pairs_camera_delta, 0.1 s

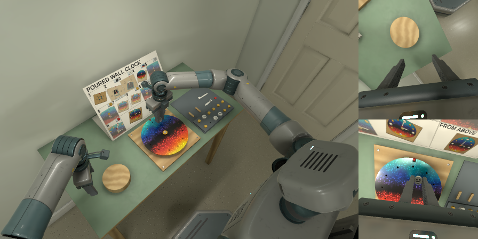R -100 -5 1118, -7 59 81, 67 -57 47, 22. L -327 232 820, -8 58 81, 36 78 -52, 80. Base. Camera 980, 8 -58 -81

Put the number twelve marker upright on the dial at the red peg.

R: position x=-29 y=+7 z=+3 rotation rx=+0.0 ry=+1.7 rz=+3.3 grip=-11 | L: position x=+0 y=+0 z=+0 rotation rx=+0.1 ry=+0.0 rz=+0.0 | base forward=+0 left=+0 turn_left=+0.0
